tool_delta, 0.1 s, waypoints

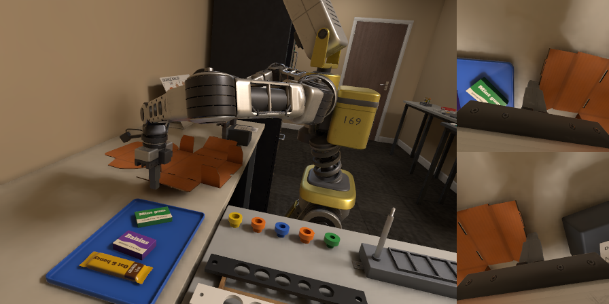R 16 374 1188, 0 100 1, 37 -1 93, 0. L -182 374 694, 0 100 -1, 37 1 93, 0. Base. Camera 1277, 3 34 94, 100 -9 0

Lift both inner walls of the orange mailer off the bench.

R500463460496500500500 L500537460502500499501 B500500499
